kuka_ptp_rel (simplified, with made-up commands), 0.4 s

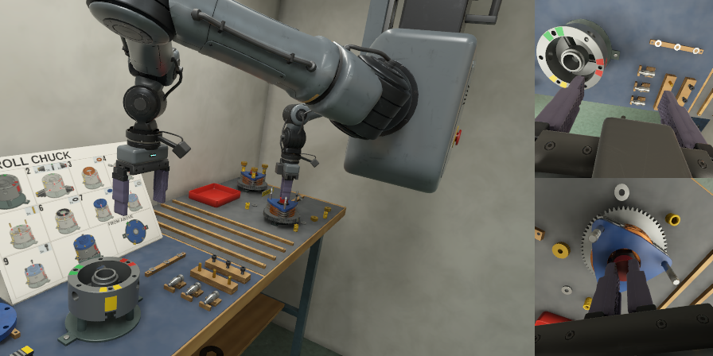R joints 89 63 -111 113 -70 -8 98, 398 -338 954, 0 0 -100, -65 76 0, 14. L joints 116 51 -123 113 -72 10 149, 448 292 1073, 0 0 -100, 0 -100 0, 94. Torso joints 591. Base. Camera -107 831 1376, 43 -86 -28, -87 -48 14

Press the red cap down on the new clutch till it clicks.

R: PTP_REL {A1 6.58, A2 0.75, A3 -1.05, A4 2.22, A5 -3.81, A6 3.87, A7 1.68}
L: PTP_REL {A1 0.20, A2 -0.14, A3 0.19, A4 0.01, A5 -0.15, A6 0.29, A7 0.16}
SET_torso({t1 -2.6})
